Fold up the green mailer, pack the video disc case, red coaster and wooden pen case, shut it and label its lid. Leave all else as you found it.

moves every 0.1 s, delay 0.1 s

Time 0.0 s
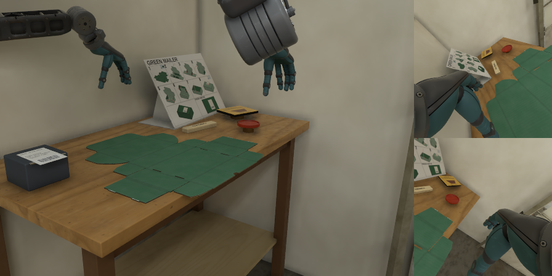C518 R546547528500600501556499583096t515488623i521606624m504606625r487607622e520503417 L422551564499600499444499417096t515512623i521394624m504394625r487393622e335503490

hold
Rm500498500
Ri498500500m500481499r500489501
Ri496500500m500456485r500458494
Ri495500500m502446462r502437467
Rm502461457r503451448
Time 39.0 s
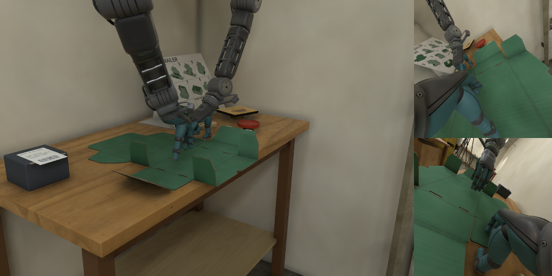C518 R490605583491599490432487427024t517520606i516575608m506544574r490540566e534481638 L481595523500600500468500405096t517511624i521395624m504401626r487405624e460487434

Lt499496501i500502501m500501500r500498499
L502505500t500489501i500512501m500512500r500505499
R502504500 L503511501500501500500t500492501r500510500
R502503499 L504515501t500495500i500505500m500504500r500504500
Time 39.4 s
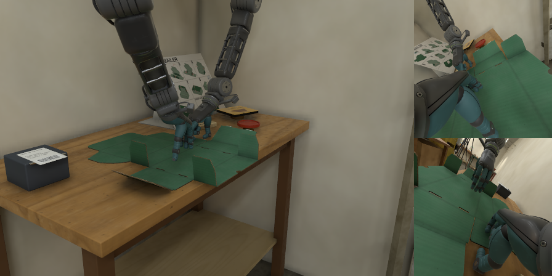C518 R490605583491599490432487427025t517519606i516575608m506544574r490540566e534481638 L481595523500600500468500405092t515506624i521399625m504399626r488399622e460487435

Rt501497501 L503516501t500498500m500501500r500503500
R503503498t502497501 L503514500t500487501i500506501m500503500
R503502498t503497501 L501511500t500498500i500501500m500500499
R503502497t504497501 L500508499t500488500i500507500m500504500
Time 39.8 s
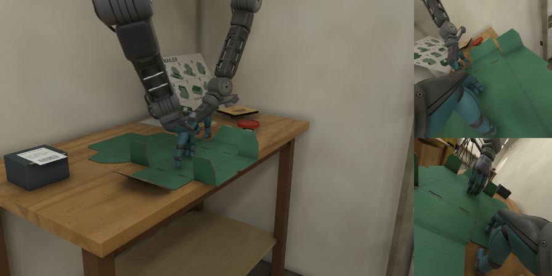C518 R490605583491599491432487427025t516519606i516575608m506544574r490540566e534481638 L482601523500600500467500406077t515498625i521406626m504406625r488405622e459490438

R503502497t504497500 L500509498t499501499i500499499m500500501
R503502497t504498500 L500510498i500498500m500500501
R503502497t504498500
R502502496t503499500 Lt500499501i501496500
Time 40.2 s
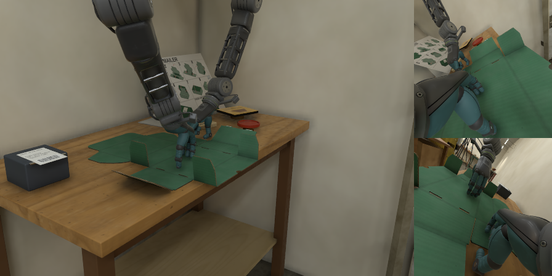C518 R490605582491599491433487427027t517518606i516575608m506544574r490540566e534481637 L482601524500600501467501405077t515501624i521409625m504408625r488406622e459490439

R500502495 Lm500498501
R499502493t503500500 L499510496t500498501i501495499
R497502491499501501500 Li500499500m499495502
R495502490t502501500 Lt500496501m499494502
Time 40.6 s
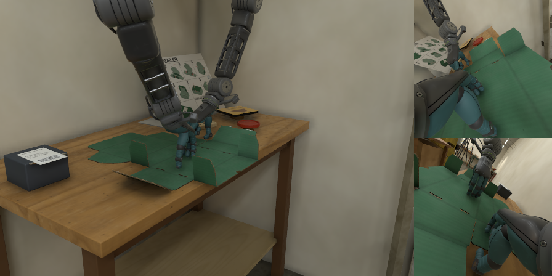C518 R490605581491599491433487427027t519517606i516575608m506544574r490540566e535481637 L483601524500600501468501405080t515503624i521405625m504410624r488406622e460491439

R495501491 Lt500496500i500501500
R496500492498500501500 Lt500495501i500502500m500494502
R496498492497500503500t501502499 Lm500493502
R496495492495501505500 Lt500494501m500492502
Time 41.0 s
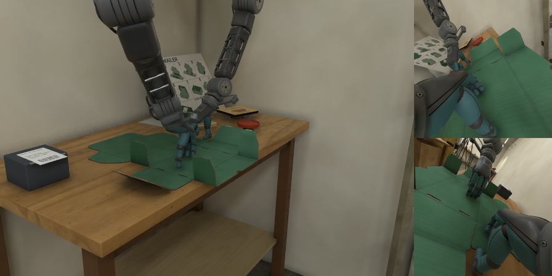C518 R489605580491599491432487428027t519517607i516575608m506544574r490540566e535482636 L483601524500600501468501405079t515502624i521406625m504410625r488406622e459490439

R496491492494501506500
R495486492492501507500t501504498 Lt501494500m500491501
R494482490491501508500 Lt501493500m500491501
R493479488489502510500t502505497 Lm500490501
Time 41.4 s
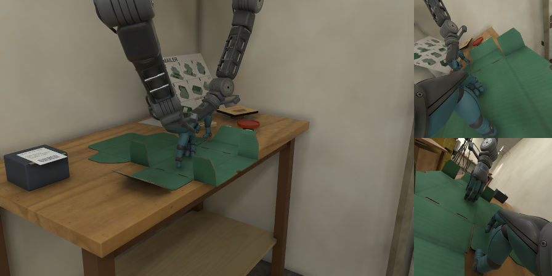C518 R489602579485598484433478429028t519516607i516575608m506544574r490540566e535481637 L483601524500600501468501405079t515502624i521407625m504409625r488406622e460490439

R491477485488502511500t502506497
R488476481488502511500 Lt501492501m500490502
R485477476489502510500 Lm500489502
R481481472491503509500 Lt501491501i499500500
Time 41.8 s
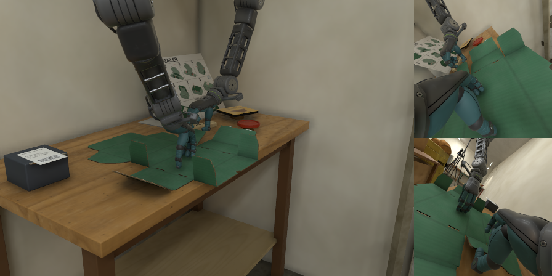C518 R488593577473592472436461434025t519519605i516575608m506544574r490540566e537478639 L483601524500600501468501405079t515502624i521407625m504409625r488406622e459490439

R479488471494503506500t502500500 Lm500488502
R478497472497504503500t501497502
R478505475500505500500t500494503 Lt501492501m500489501
R479511477501506499500t499495502 Li501500500
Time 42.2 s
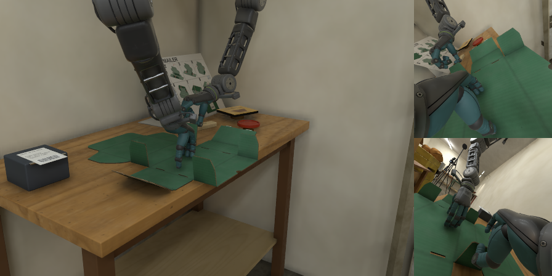C518 R480587567465587466437451440021t521523604i516575608m506544574r490540566e538480637 L482601524500600501468501405078t515499624i520407625m504407625r488406622e459490439

R481516481503506497500t499497501
R484521486504506496500t500498501
R488523490504505496500e493516479
R494522495503504496500 Lt501494501
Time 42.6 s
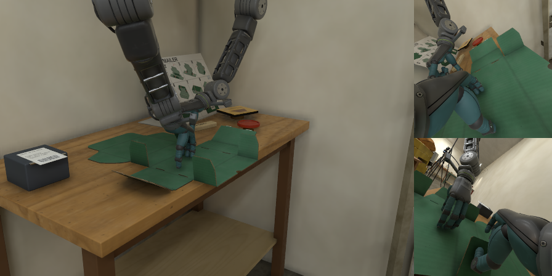C518 R472593559465589472430455444026t520518606i516575608m506544574r490540566e537488628 L482601523500600501468501405077t515498624i521407625m504406625r488406622e459490439

R496519498503502497500t499499500 Lt501495501
R499514500502501498500 L500510499
R500508501t499500500 Lm499491501
R500504502 Lt500496501
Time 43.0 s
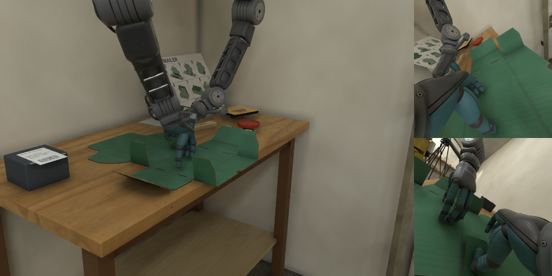C518 R470601557468592476427460445026t520518606i516575608m506544574r490540566e534492622 L482601523500600501468501405077t515498625i521407625m504406625r488406622e459490439

hold
R500504502500500500500
hold
R500503501
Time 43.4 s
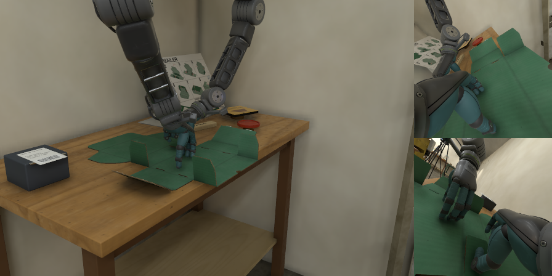C518 R470601557469592477426462445025t520519606i516575608m506544574r490540566e534492622 L482601523500600501468501405077t515499625i521407625m504407625r488406622e459490439

R499502501501499500500t498503501i501495500 Lt501496500
R499499501503494498500t497504501
R498495501506489495500i500495500 L499509498m500491501
R496491501510485492500i500495500 Lt501497500
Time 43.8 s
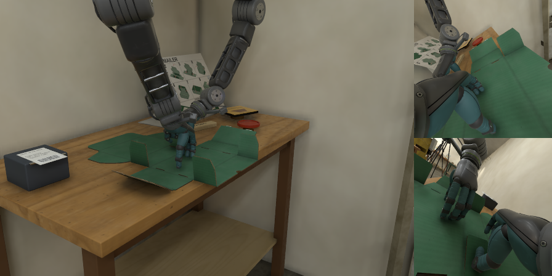C518 R471601557472594478426465442021t518521606i517571608m506544574r490540566e534492623 L482601523500600501468501405077t515499625i521407625m504406625r488406622e459490439

R498488501512483489500t500503500i501495500 L499508499
R499488502511483488500i500495500
R500489505508485488500t501503499i501495500 L500507499
R504491509504489488500t500503500i500495500 Lt501498501
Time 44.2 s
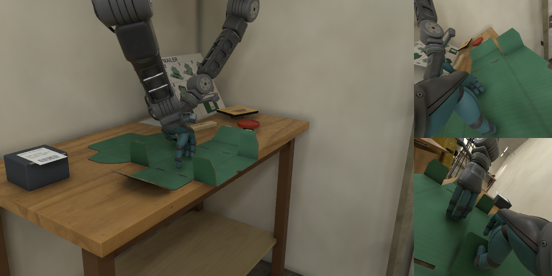C518 R470597558489599488438484423014t517525607i518565608m506544574r490540566e529488630 L482601523500600501467501405077t515499624i521407625m504406625r488406622e459490439

R506493514501493489500t500504500i500495500
R508495518499497490500t500504500i500495500 Lm500492500
R509497519497499490500t500504500i501495500 Lt501499500m500493500
R509497519496500489500t500504500i501495500
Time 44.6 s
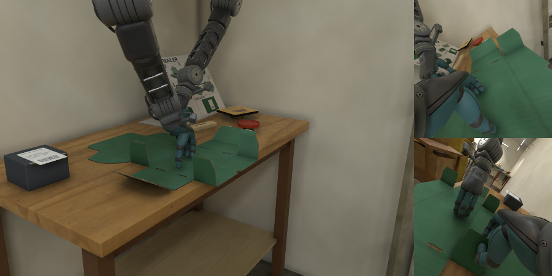C518 R473595563505599491446495416007t517529607i518559608m506544574r490540566e514482640 L482601523500600501467501405077t515498625i521407625m504405626r488406622e459490439

R509498520497500490500t500504500i500500499 Li500502500m500497500
R509500519498500491500t500504500i500500499 Lt500492500i499505500m500503500
R509501514498500493500t500504500 Lt500488501i499507501m500505500
R506500507t500503500 Lt500490501i500503501
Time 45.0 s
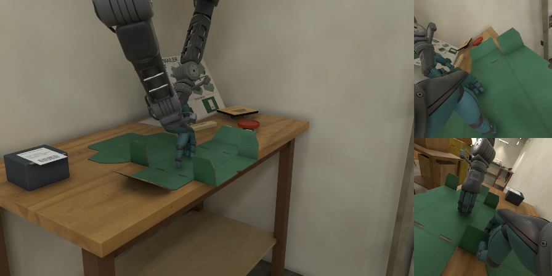C518 R476593570518598487445499416002t517534607i518558608m506543573r490540566e496473646 L482601524500600500467500405078t515500624i521409625m504405625r488406622e459490439

R506499500500500499500t500503500 Lt500493501i500501501m500503501
R507496492501500502500t500503500 Lt500496500
R510494490503499504500 Lt500497500i500499500m500501500
R515492490505499505500t500504500e577515499 Lt500498500
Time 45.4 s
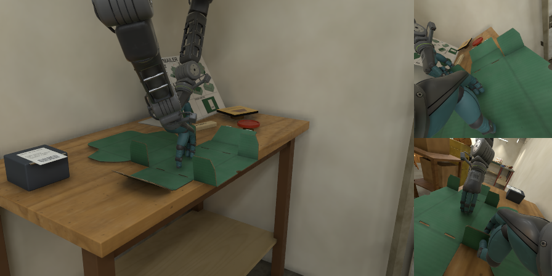C518 R478592571520597487445500416000t517538607i518558608m506543573r490540566e494472647 L482601524500600500467501405075t515498625i521410626m504406625r488406622e459490439

R518493491506499506500t500504500e581515491 Lt500498500
R520495491507500507500t500500499i500499499e572512485 L499507497t500499500i500498499
R519496491507500507500t501503497i501494498m500500499r500500499e559508482 Lm500499500
R519498489507500507500t502507494i502490495m500500497r500500497 Lm500500501
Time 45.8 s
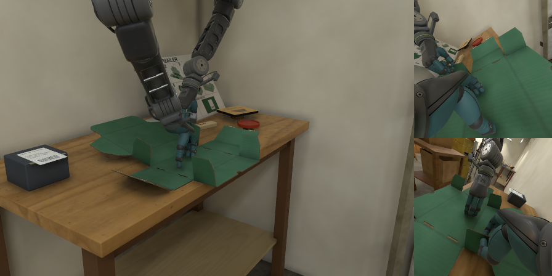C518 R483589568512599494446502416000t517541607i519558608m506543573r490540566e522477645 L483601524501600500467501406076t515499624i521409626m504407625r488406622e459490439

R519500488506500507500t502511493i502488494m500500497 Lm499500501
R520502487506500507500i502490494m500500497r500500497
R521505487507499507500m500500497r500500497
R522508487507499507500m500500497 Lt500498501
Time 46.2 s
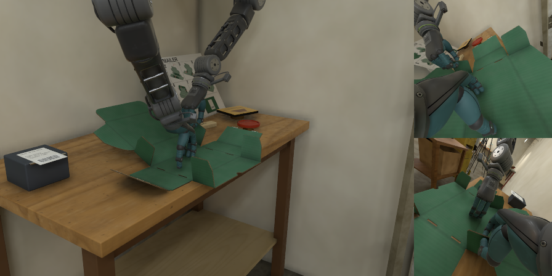C518 R489588564503600502445503417000t518541605i520556608m506544569r490540563e540479637 L483601524501600500467500406078t516501624i521408625m505408625r488406622e459490439

R520511488507500507500m500500497r500500497
R519513489507500507500m500500497
R517515490507499506500m500501498r500501497 Li500499500
R513516493506499505500
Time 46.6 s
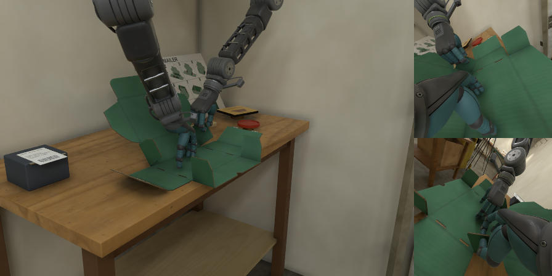C518 R495590560493599511444505417000t519539606i524555607m506544564r490540559e553480626 L483601524500600500467500406078t515501624i521408625m505408625r488406622e459490439

R509516496505500504500 Lt500498500
R507516499503500503500m500500501r500501499
R504516501
R500515504
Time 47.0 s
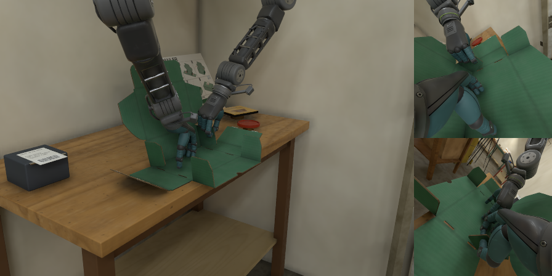C518 R500593556487598516444506417000t517538606i524554607m507546560r490542557e561480617 L483601524500600500467500406078t515501624i521407625m505408625r488406622e459490439

R497514506501500500500r500501499
hold
hold
R495511509
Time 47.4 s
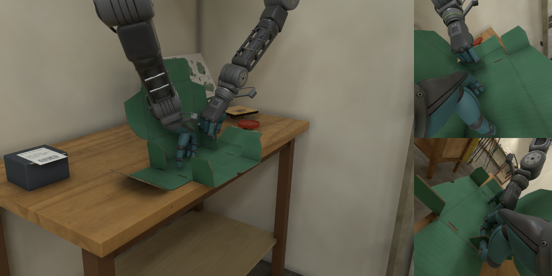C518 R501594555486597517444507417000t517537607i523553606m507546559r490543556e562481614 L483601524500600500467500406078t515501624i521407625m504408625r488406622e459490439

Rt503516492
hold
R496511508
R498511506500501499500 L496507498
R500511504500503499500 L496508498
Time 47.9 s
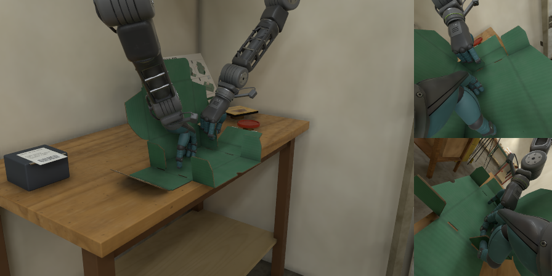C518 R501595555486597518444507417000t516537607i523552606m507546559r490543556e563481613 L483601524500600500467500406078t515501624i521407625m504408625r488406622e459490439

R501510503499504499500 L496509497
R502509502499503499500
R502507502499503499500 L496510497
R502507502
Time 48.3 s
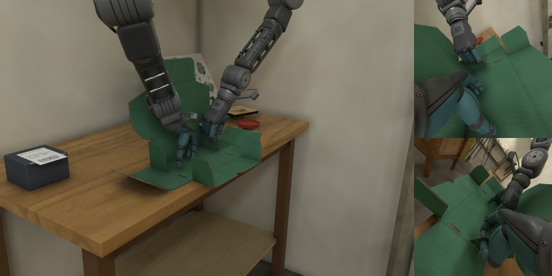C518 R503596554487597519441507420000t515537607i523552606m507546559r490543556e565480609 L483601524500600500467500406078t515501624i521407625m505409624r488406622e459490439

hold
hold
hold
R500506503t505518489i498492494 L496503496t500492501i500505501m499499501r500508500
R500507503t506522486i499488492 L497495495500501501500t501480501i500511501m499503501
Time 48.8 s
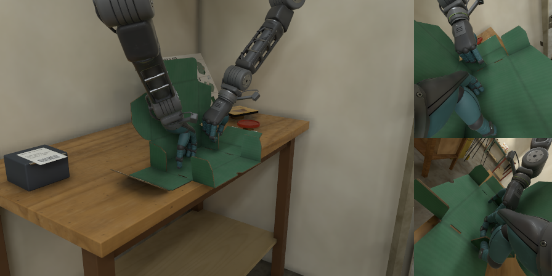C518 R503596554487597518439507421000t514537607i523552606m507546559r490543556e566480607 L483601524500600500467500406078t515502624i521408625m505409624r488406622e459490439

R499508503t506522485i500488491 L500483491503502501500t501468498i499519500m499508500
R499509504t507524485i502487491 L505472485507503502500t502463493i499521498m500511499r500503500
R499509505i503487490 L510466474512504503500t502468490i500522495m500516498r500510500
R499509505 L510471473513505504500t499509502i501501500m500508501r500510500
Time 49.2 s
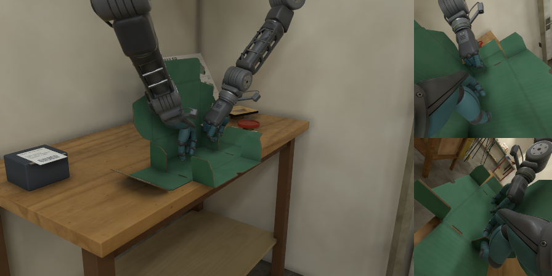C518 R504597553487598518440507421000t513537607i520551606m507546559r490543556e566481607 L484595520499600504465504407033t516469623i520427625m504416625r488414622e459486433

L505484483m500501502r500510500
R499500501500500500500 L499501502500500500500m500503501
hold
hold
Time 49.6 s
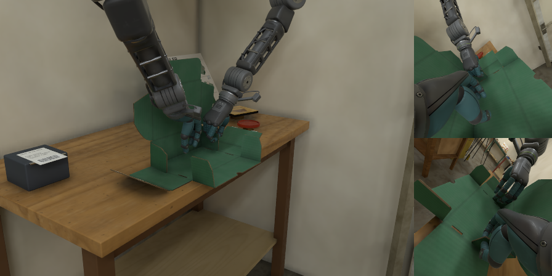C518 R503596553487597519439507421000t514538608i519552606m507546560r490543556e567480606 L486588514496599515461512409035t515476624i521428625m504424626r488426622e457480426

hold
hold
R500505503 L500498497501500500500
R500508504 L501495494502501501500
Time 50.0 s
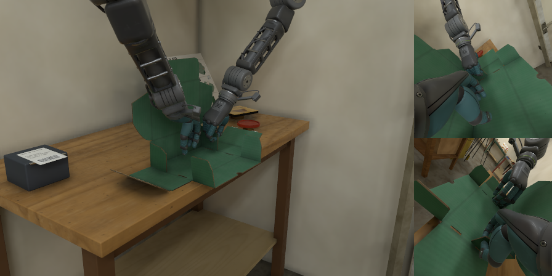C518 R503596553487597518439507421000t514538608i519552606m507546560r490543556e567480606 L486589515497599513461511408035t515478625i521428625m504427625r488427622e457481426

R500510505500500499500 L501494493503501501500
R499511507 L501495495503501501500
R499511508 L500497496502501501500
R499512508 L501495494503501501500
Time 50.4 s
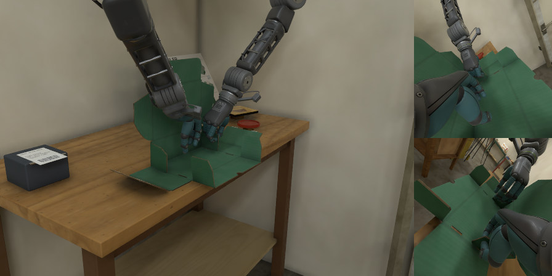C518 R503597553487597518439506421000t513538608i519552606m507546560r490543556e566481606 L486587513496599517460514409035t515478625i521428625m504427625r488427622e456479424

R499512508 L504487482507504504500
L510479469512506509500
R499512508 L513481462511507515500
L512490464507505521500
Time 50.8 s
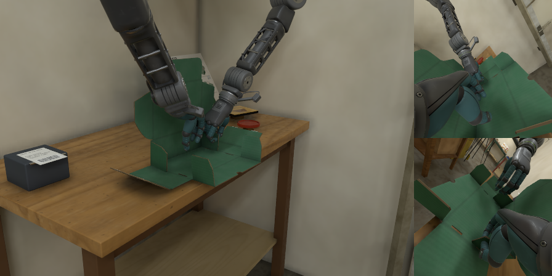C518 R503597553486597519439507421000t514537608i519552606m507546559r490543556e567481605 L488582506491596526455519413036t515478625i521428625m504427625r488427622e456473419

L509499466503504525500
L508503467501503527500e553475507
L506505472500503525500e535485508
L504504477499502520500e518494506
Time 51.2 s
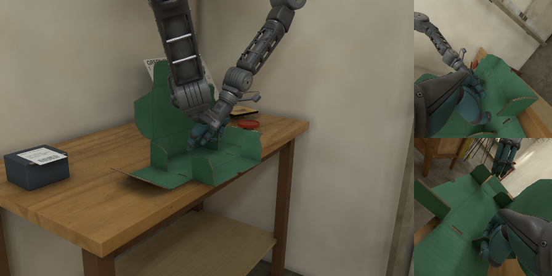C518 R503597553486597519439507421000t514537608i519552606m507546559r490543556e567481605 L492579493464587534444509417036t515478625i521428625m504427625r488427622e475461417

L500503487499501512500e506499503
L500501495499500505500e502500501
hold
hold
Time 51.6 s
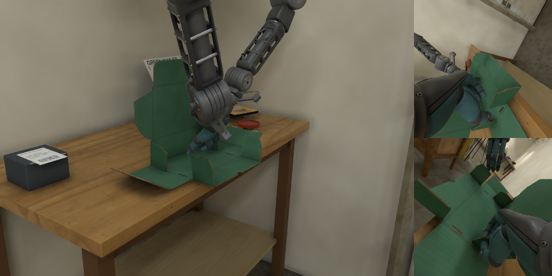C518 R503597553486597519439507421000t514537608i519552606m507546559r490543556e567481605 L493580486449579534442498418036t515478625i521428625m504427625r488427622e479459419

hold
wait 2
L497500501
hold
hold
